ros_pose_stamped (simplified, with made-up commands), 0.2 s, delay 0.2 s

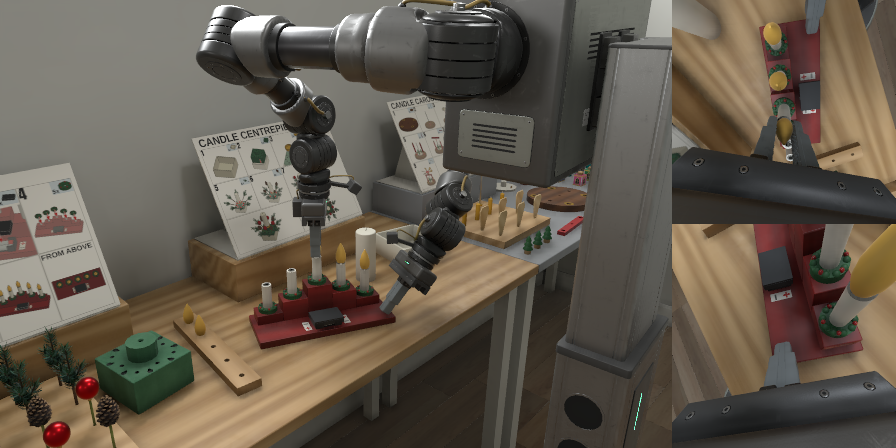R 326 55 812, 29 55 -78, 88 -48 0, 0. L 453 141 944, 0 0 -100, -65 76 0, 21. Base. Camera -339 942 1432, 63 -69 -36, -74 -67 -2
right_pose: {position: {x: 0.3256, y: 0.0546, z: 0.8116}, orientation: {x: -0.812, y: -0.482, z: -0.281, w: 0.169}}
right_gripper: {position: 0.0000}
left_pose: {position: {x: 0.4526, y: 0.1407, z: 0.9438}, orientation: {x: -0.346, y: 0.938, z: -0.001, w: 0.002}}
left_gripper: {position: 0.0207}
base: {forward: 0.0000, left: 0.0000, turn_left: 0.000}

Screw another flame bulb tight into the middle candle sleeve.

right_pose: {position: {x: 0.3259, y: 0.0541, z: 0.8075}, orientation: {x: -0.813, y: -0.483, z: -0.278, w: 0.167}}
right_gripper: {position: 0.0001}
left_pose: {position: {x: 0.4528, y: 0.1409, z: 0.9436}, orientation: {x: -0.340, y: 0.940, z: -0.001, w: 0.001}}
left_gripper: {position: 0.0355}
